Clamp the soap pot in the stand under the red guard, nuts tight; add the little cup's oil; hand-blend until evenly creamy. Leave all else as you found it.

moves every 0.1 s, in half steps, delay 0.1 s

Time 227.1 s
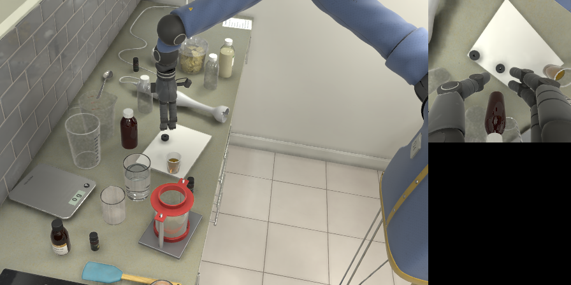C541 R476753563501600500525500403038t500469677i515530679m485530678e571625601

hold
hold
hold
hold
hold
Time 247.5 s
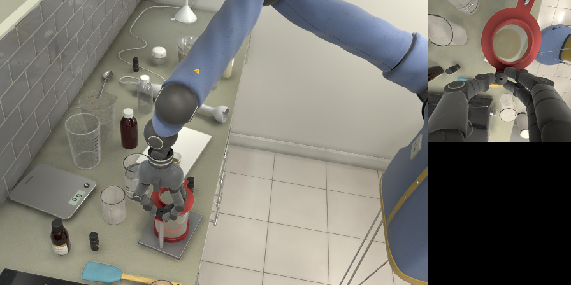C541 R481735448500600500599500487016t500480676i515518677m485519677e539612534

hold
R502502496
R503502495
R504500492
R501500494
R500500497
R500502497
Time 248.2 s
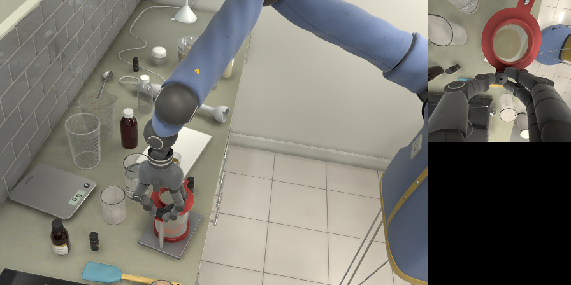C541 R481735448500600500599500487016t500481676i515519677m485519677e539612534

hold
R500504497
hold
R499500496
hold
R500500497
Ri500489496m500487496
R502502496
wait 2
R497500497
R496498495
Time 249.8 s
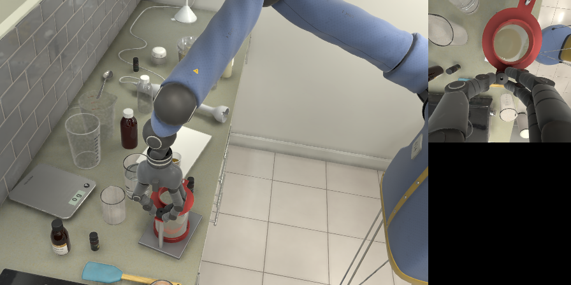C541 R481735448501600500599499487015t500482676i515520677m485520678e539612534

R502500499
R502502499
hold
R499502498
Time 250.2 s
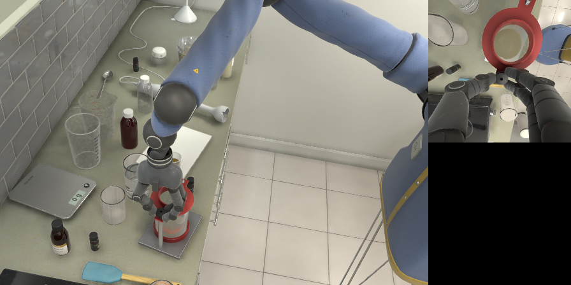C541 R481735448501600499599499487015t500482676i515519677m485520678e539612535

R497500500
R497498503
R502500499
hold
R504502499
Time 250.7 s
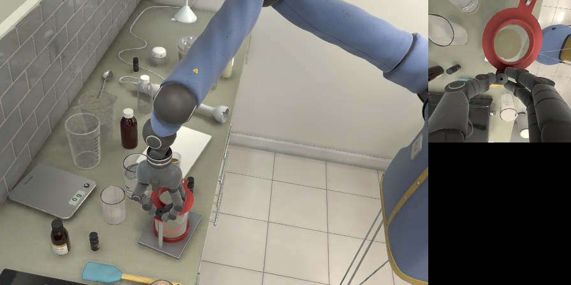C541 R481735448501600499599499487015t500481676i515519677m485520678e539612535

hold
R503504497
R502502499
R503500503
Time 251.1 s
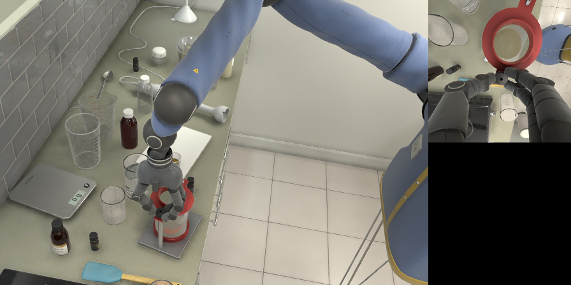C541 R481735448500600499599500487015t500481676i515519677m485520678e539612535

hold
R503500500
R502502499i500490498
hold
R502504499
R501502502
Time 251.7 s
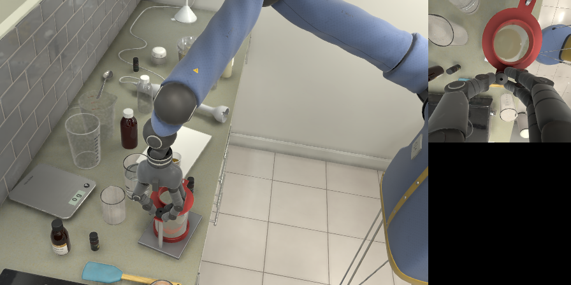C541 R481735448500600499599499487015t500481676i515519678m485520678e539612535

R503500503
R503502500
hold
R503502497
hold
R502500499
R504498502
R504498499
R503500497
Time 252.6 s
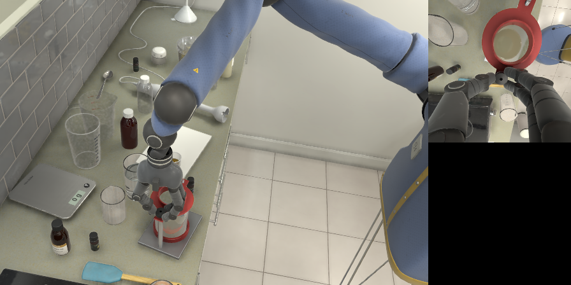C541 R481735448500600499599499487015t500481676i515518678m485519678e539612535

hold
R503502497
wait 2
R504500499
hold
R502500499
R502502499
hold
R502504499
R504502499
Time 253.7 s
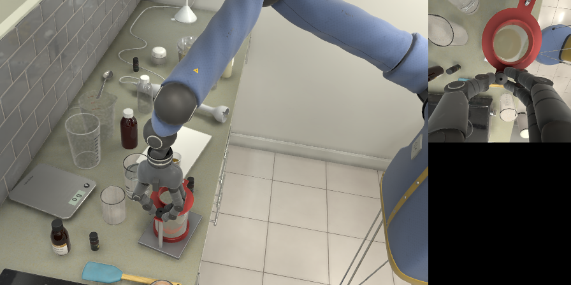C541 R481735448500600499599499487015t500481676i515518678m485519678e539612535

R507500499
R508500501
R508498501
R507496499
R503498497
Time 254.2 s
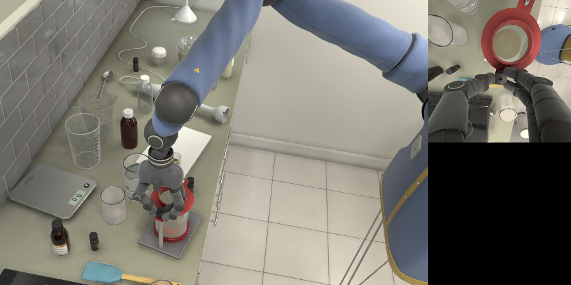C541 R482735448500600499599500487015t500480676i515517678m485519678e539612535

R500500497
R500502497
R500504497
R502504499
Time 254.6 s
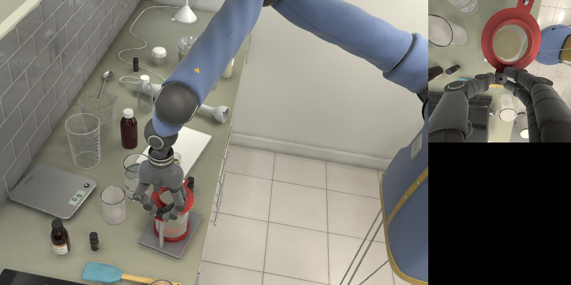C541 R482735448500600499599499487015t500480676i515518678m485519678e539612535

R504502499
R506500498
R505500496
R502500496
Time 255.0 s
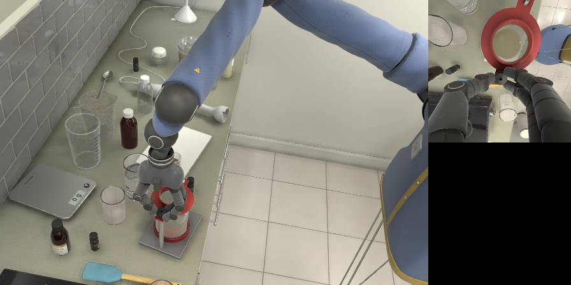C541 R482735448500600499599500487015t500480676i515518678m485519678e539613535

hold
R502502496
hold
R503504497
hold
R503502497
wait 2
R503502497500536500500
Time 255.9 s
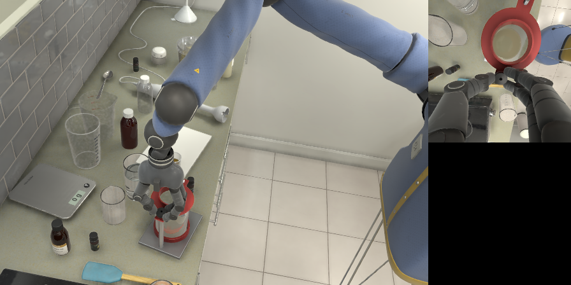C541 R482735448500600500599500487015t500480676i515518678m485519678e539613535

R503502497500570500500
R503502497500586500500e497512503
R503504497500586500500e499500496
R503502497500586500500
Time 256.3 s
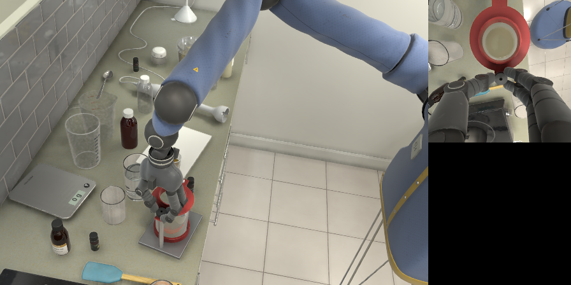C541 R482735449500600499586499449015t500480676i515518678m485519678e538615537

R503502497500582500500t500512496i500493497m500491497e494518502
R503504497500554500500t500504499i500498499m500497499
Rt500499500i500501500m500501500
R502502496t500498500i500502500m500502500
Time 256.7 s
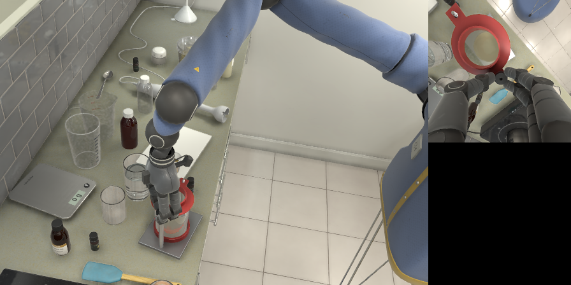C541 R482735449500600499549499413016t500480676i515518678m485519678e538616537

Rt500497500i500503500m500503500
Rt500496500i500504500m500504500
Rt500496500i500504500
Rt500498500
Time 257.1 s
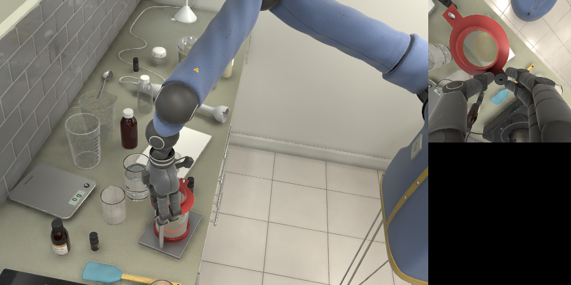C541 R482736449500600499547499412022t500477676i515521678m485522678e538617537

R503494497t500499500i500502500
R503488497
R502482496t500499500e502488493
R502484496
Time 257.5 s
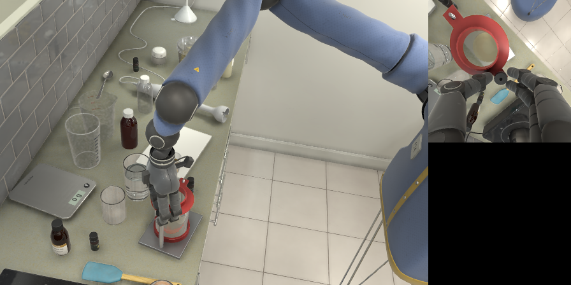C541 R482735449500600499547499412027t500474676i515524678m485524678e538616538

hold
hold
hold
R502498499500458500500t500505500i500496500m500495500
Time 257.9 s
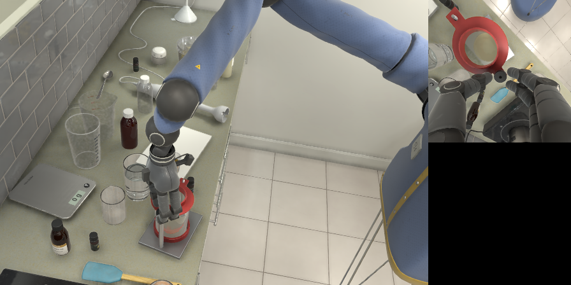C541 R482733448500600499547499412028t500474676i515524678m485524678e539614537

R500498497500418500500
R502498496500400500500i500496500e507468477
R501498494500398500500t500505500i500496500m500495500
R502496496501396502500t500500501i500496500m500495500
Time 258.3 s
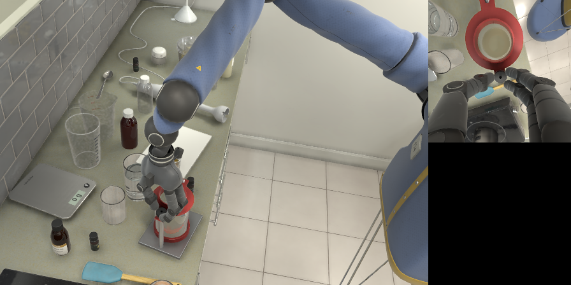C541 R482734448501600499587499451020t500478677i515521678m485520678e540610535

R502498496501396502500t500499500i500496500
R502498496500396500500t500499499i500495500m500501500e509464470
R502498496500396500500t500505498i500500499m500499499
R500498497500394500500t500509498i500498499m500498499
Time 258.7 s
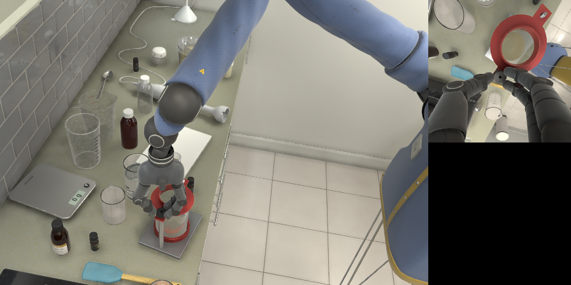C541 R482733448501600500597499525018t500477677i515518678m485517678e542601529

R502498496500392500500t500510497i500495498m500494498e512466467
R503498497500392500500i500494498
R504498499500394500500t500505498e515462462
R504500499500404500500t500503499i500496499m500496499
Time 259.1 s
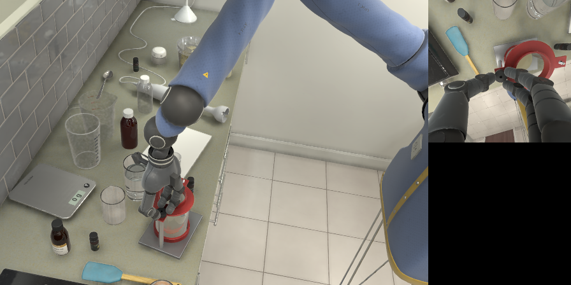C541 R482733448501600501551499586014t500481676i515518678m485517678e545593522

R503504497498440501500t500504499e502494486
R502508499500488500500e486528514
R500508500500542500500e476550534
R500508500500582500500
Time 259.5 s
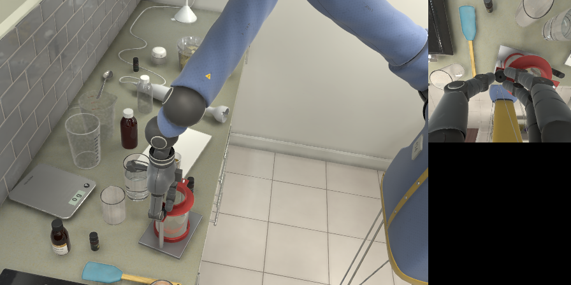C541 R482734448501600501523499597015t500480676i515518678m485517678e547590519

R500508500500604500500
R500508500500610500500t500506498m500496499
R500508500500610500500t500507498i500496499m500495499e481552528
R500508500502610499500t500508497i500495498m500495498
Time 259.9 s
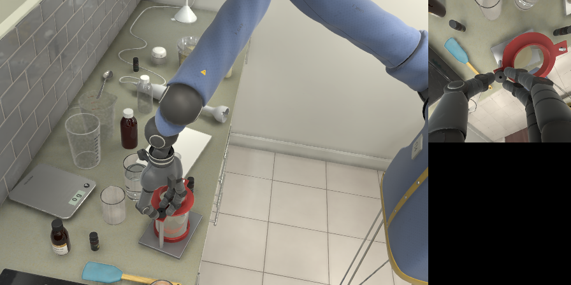C541 R482734448500600499581500558015t500480676i515518678m485517678e543599528

R501506502502610499500
R501508502500608500500
R503506500500600500500e490530513
R504506502502594499500
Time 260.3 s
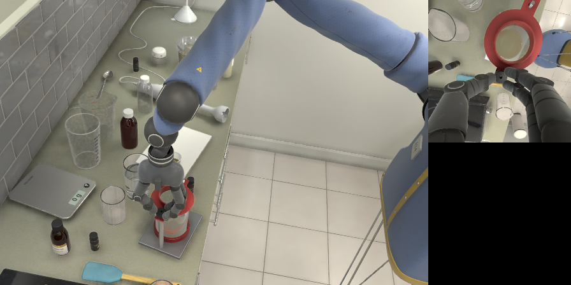C541 R482734448500600499599500485015t500481676i515518677m485517677e540608533

R504506499502594499500e490532510
R504506499500598500500
R506506501500602500500
R504506499500604500500e489544514
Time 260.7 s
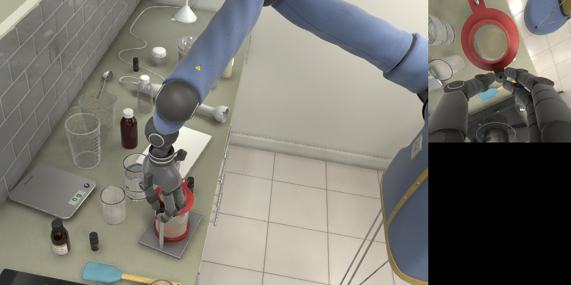C541 R482734448500600499568499426015t500480676i515518677m485517677e539613536

R504508499502604499500
R506506498502604499500
R506506498500604500500e490542510
R506506498500604500500
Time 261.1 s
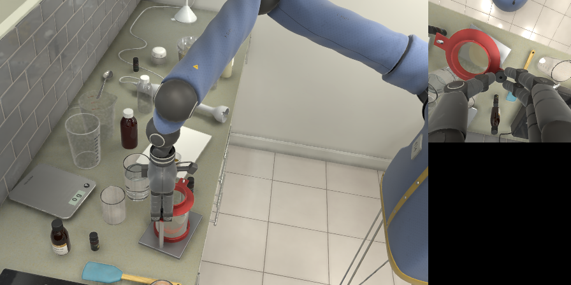C541 R482734449499600499500499400015t500480676i515518677m485517677e537620539

R505506496500606500500
R505506496500606500500e491538505
R505506496499598498500
R503508497499562498500
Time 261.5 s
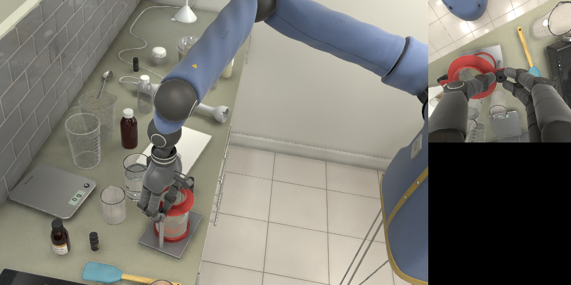C541 R483734449499600500433499426015t500480676i515518677m485517677e536627541

R503506497500526500500
hold
hold
R502502496e499494493
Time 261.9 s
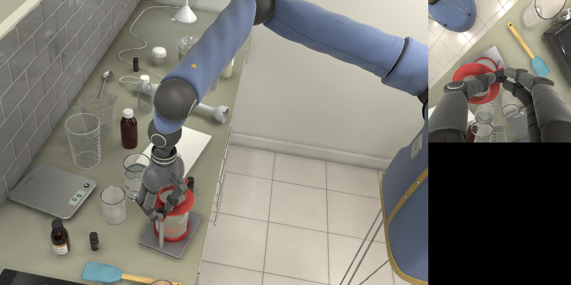C541 R483734448499600500420499440015t500480676i515518677m485517677e535629542

R502496496502496499500e504472489
R500496497500464500500e507462489
R502498499500430500500
R502498499500408500500e507470492
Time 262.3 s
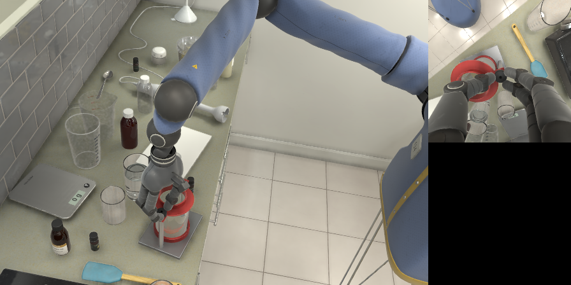C541 R482734448499600500432500427014t500480676i515518677m485516677e536623540

R502498499500402500500t500505499i500497500m500497500
R500498497500400500500e507470489
R500498497500398500500
R500498497500398500500
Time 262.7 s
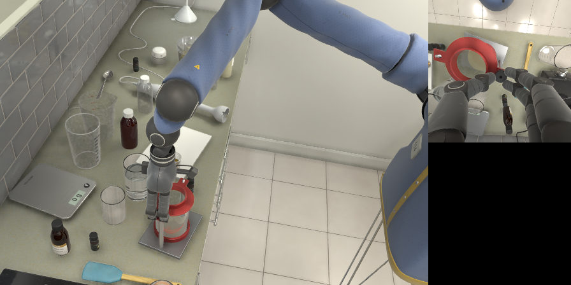C541 R482733449500600499496499400015t500480676i515519678m485517678e538616538

R502500496500398500500e506470482
R502500496500402500500
R502500496500408500500e504482486
R503500497500412500500
